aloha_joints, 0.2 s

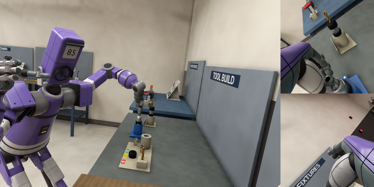R joints 76 47 21 142 29 -86 104, 458 -336 495, 92 39 10, 35 -89 28, 96, tips 15 -12 123, 21 106 124, 4 106 125, -13 107 122. L joints 34 121 -9 110 -92 95 -52, 364 528 184, 1 0 -100, 38 -93 1, 14, tips 15 -32 124, 23 -61 125, 6 -61 125, -10 -43 55. Torso joints 330. Base. Camera 916 -634 550, -43 89 -18, 89 45 10
[0.585, 2.114, -0.165, 1.915, -1.606, 1.655, -0.905, 0.14, 0.015, -0.032, 0.124, 0.023, -0.061, 0.125, 0.006, -0.061, 0.125, -0.010, -0.043, 0.055, 1.331, 0.820, 0.360, 2.483, 0.499, -1.507, 1.821, 1.00, 0.015, -0.012, 0.123, 0.021, 0.106, 0.124, 0.004, 0.106, 0.125, -0.013, 0.107, 0.122, 0.330, 0.000, 0.000, 0.000]

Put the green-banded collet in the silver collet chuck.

[0.577, 2.107, -0.169, 1.921, -1.616, 1.648, -0.894, 0.00, 0.016, -0.048, 0.119, 0.022, -0.053, 0.122, 0.006, -0.052, 0.121, -0.010, -0.043, 0.055, 1.332, 0.821, 0.360, 2.484, 0.499, -1.507, 1.821, 1.00, 0.015, -0.012, 0.123, 0.021, 0.106, 0.124, 0.004, 0.106, 0.125, -0.013, 0.107, 0.122, 0.330, 0.000, 0.000, 0.000]
